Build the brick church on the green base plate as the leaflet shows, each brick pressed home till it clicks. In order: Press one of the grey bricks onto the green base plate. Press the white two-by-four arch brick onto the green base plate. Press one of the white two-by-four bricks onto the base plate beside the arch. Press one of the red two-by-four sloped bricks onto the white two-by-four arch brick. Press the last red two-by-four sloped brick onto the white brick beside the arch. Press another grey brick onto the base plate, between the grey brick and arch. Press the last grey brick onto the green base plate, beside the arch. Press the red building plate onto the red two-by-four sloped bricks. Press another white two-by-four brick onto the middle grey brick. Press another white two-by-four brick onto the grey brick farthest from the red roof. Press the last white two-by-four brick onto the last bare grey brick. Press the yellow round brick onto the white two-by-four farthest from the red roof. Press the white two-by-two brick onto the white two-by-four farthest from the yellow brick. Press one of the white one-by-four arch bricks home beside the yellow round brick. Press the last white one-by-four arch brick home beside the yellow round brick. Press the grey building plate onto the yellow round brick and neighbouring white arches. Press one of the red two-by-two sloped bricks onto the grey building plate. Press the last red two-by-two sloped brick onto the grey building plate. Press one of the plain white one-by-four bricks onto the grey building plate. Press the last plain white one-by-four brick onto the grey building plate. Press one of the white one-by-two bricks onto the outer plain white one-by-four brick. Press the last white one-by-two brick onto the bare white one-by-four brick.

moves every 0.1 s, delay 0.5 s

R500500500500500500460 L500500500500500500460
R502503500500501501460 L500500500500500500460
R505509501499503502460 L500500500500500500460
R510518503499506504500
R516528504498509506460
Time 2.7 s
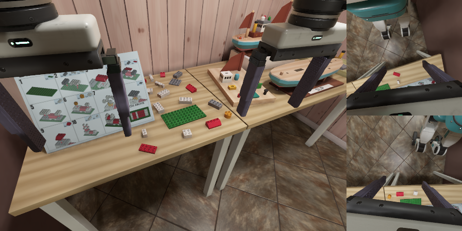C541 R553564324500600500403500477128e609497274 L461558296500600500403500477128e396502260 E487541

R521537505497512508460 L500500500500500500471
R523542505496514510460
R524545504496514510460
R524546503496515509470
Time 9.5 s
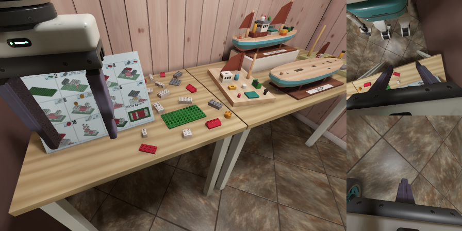C541 R601754255522594525595474517000e574617225 L461558296501600500403501477080e397523273 E487541

L500511495501491501500e493492492
L500516493501487501500e491490490
L501520491501484500500e491487488
L502521490502483500500e491486487
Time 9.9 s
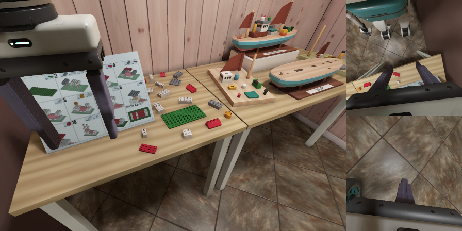C541 R601754255522594525595474517000e574617225 L461558296501600500403500476080e397524273 E487541

L502521489502482500500e494491491
L501521489501482500500
L501521490501482500500
L501521490502482500500
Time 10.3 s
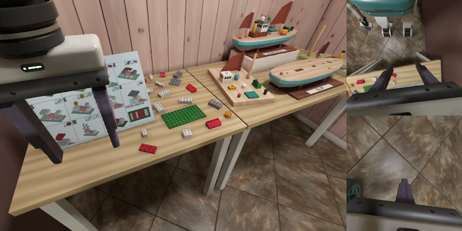C541 R601754255521594525595474517000e574617225 L461565293499600501409500458080e394519269 E487541

L501523489502482500500
L502524489502482500500
L502523491501483500500
L501521492501486500500
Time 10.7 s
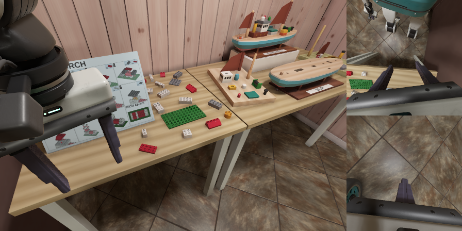C541 R601754255522594525595474517000e574617225 L462575288498600504425501434080e392517266 E487541

L500515494501490499500
L500509496501494499500
L500504499501497500500
L501501500
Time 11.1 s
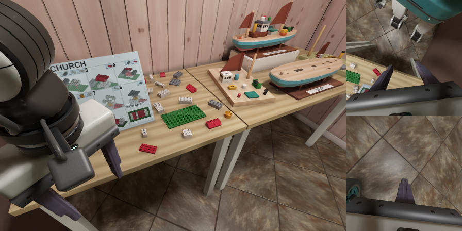C541 R601754255521594525595474517000e574617225 L463585284496600506445503416080e391519267 E487541

hold
L500500500
Le500496498
R500495500e499496498 L500495500e500492498
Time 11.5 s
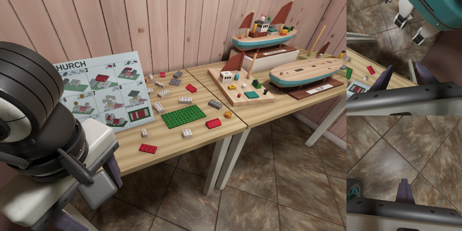C541 R601754255522594525595474517000e574617225 L463590282496600507455504411080e391521267 E487541

R500488500e499488499 L500487500e500487500
R500480500e499481497 L500480500e500482500
R499475500e500477492 L500476500e500478499
R499473500e510474490 L500475500e500476499
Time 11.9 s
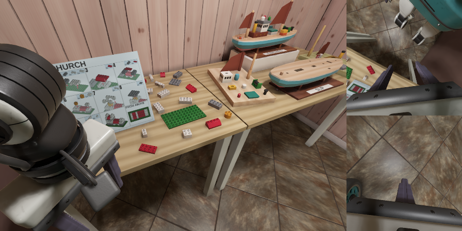C541 R601754255522594525595474517000e574617225 L463590282496600507455504411080e391520267 E487541

R500476500e513475495 L500476500e500478499
R501479499e506479500 L500479500e500480500
R500481500e497481503 L500482500e500481500
R500486500e488485511 L500487500e500482501
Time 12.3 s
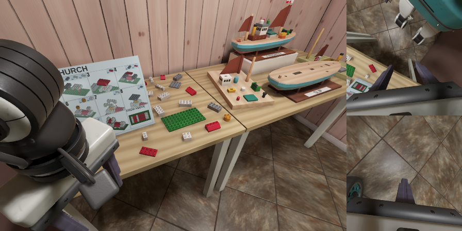C541 R601753255522594525595474517000e574617223 L463589282496600507455504411080e391520267 E487541

R500493500e489493511 L500494500
R498500499e494499506
hold
hold
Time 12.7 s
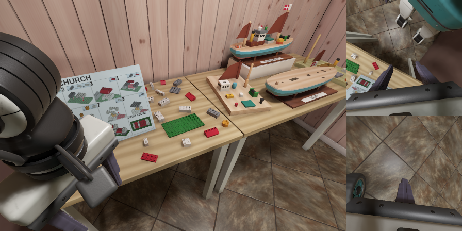C541 R601753255522594525595474517000e577616222 L463588282496600507455504411080e391519267 E487541

hold
B500500499
B500500490
B500500475
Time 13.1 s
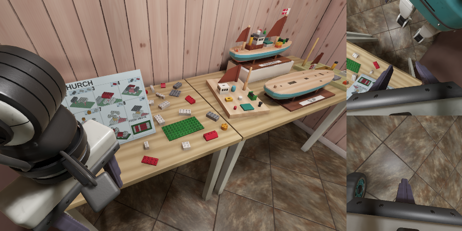C541 R601754255521595525595474517000e574617225 L463590282496600507455504411080e391520267 E487541

B500500464
B500500465
B500500478
B504500494
B513500501
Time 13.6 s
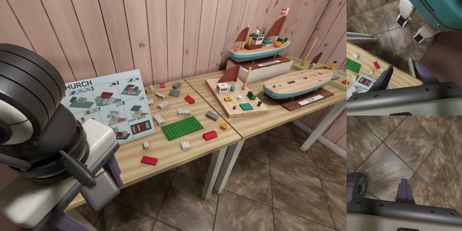C541 R601754255522594525595474517000e574618224 L463590282496600507455504411080e392520268 E487541

B525500501
B537500500
B548500500
B555500500
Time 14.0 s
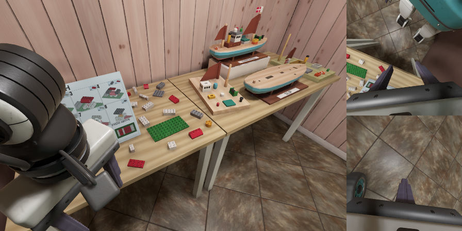C541 R601754255521594525595474517000e574617225 L463590282496600507455504411080e391520267 E487541

B560500500
B562500500
B561500500
B558500500
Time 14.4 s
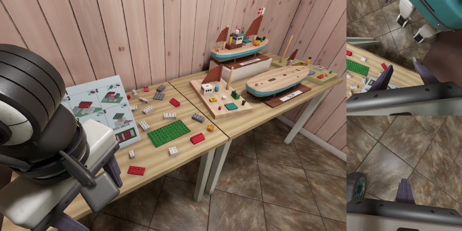C541 R601754255521594525595474517000e574618225 L463590282496600507455505411080e391520267 E487541

B552500500
B544500500
B533500500
L500499499500500500500 B522500500
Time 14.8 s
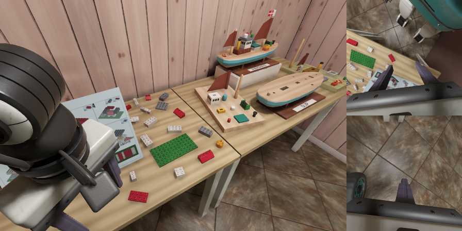C541 R601754255522594525595474517000e573617228 L463590282496600507455504411080e391520270 E487541

B510500500
B501500497
B498500489
B499500480
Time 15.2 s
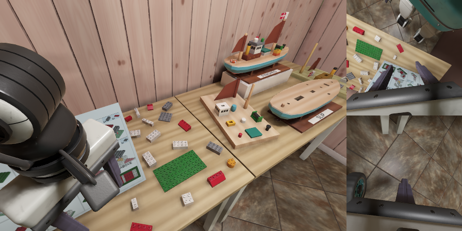C541 R601754254522595525595474517000e574617226 L463590282496600507455504411080e391520268 E487541

R500500500 B501500471
B501500463
L501500500 B500500456
L501500500 B500500449
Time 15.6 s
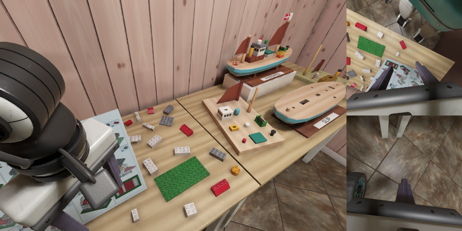C541 R601754255522595525595474517000e574617225 L463590282496600506455504411080e391520266 E487541

R500500499 B501500442
B501500436
B500500431
B500500428
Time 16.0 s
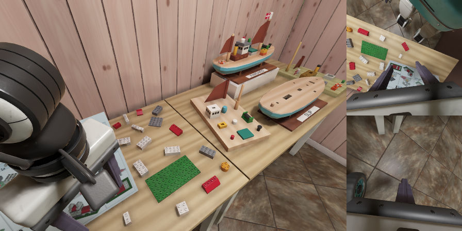C541 R601754255522595525595474517000e574617225 L463590282496600507455504411080e391520267 E487541

B500500425
L500500501 B500500422
B500500420
B500500421
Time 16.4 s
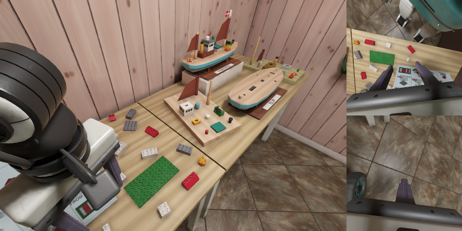C541 R601754254522595525595474517000e574617222 L463590282496600507455504411080e393520270 E487541

B500500422
B500500423
B500500426
B500500430
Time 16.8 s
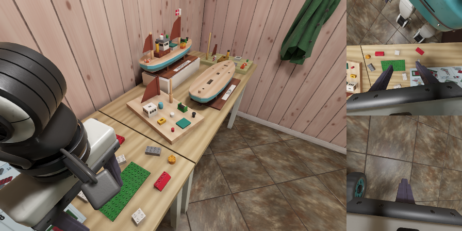C541 R601754254521595525595474517000e574617222 L463590282496600507455504411080e393520270 E487541

B500500435
B500500440
B500500447
B500500454
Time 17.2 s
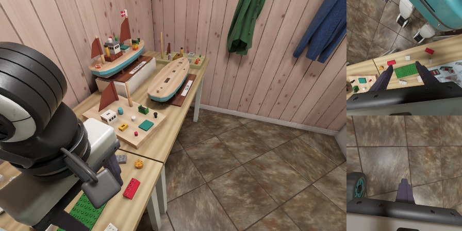C541 R601754254521595525595474517000e574617223 L463590282496600507455504411080e393520270 E487541

B500500461
B500500469
R500500501 B500500477
L499500499 B500500486
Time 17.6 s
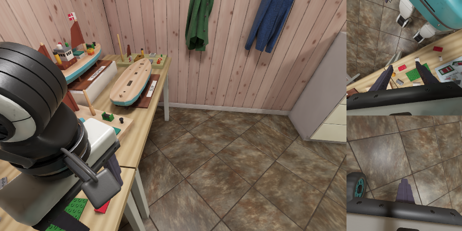C541 R601754255521594525595474517000e574617223 L463590282496600507455504411080e393520269 E487541

hold
hold
hold
hold
